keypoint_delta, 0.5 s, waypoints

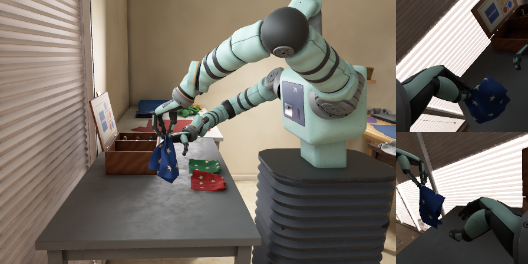R -63 328 1046, 8 47 -88, -97 -17 -18, 35, tips 13 15 105, 18 63 105, 3 63 105. L -90 226 890, -1 99 11, 99 2 -11, 0, tips 13 -30 105, 19 -42 105, 4 -44 105. Base. Camera 478, 1 24 97, 100 -3 0

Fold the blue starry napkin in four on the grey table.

R501505499495493495504496498t500504500i500497500m500496500 L500500500t502478491i496515493m500506497 B500500500
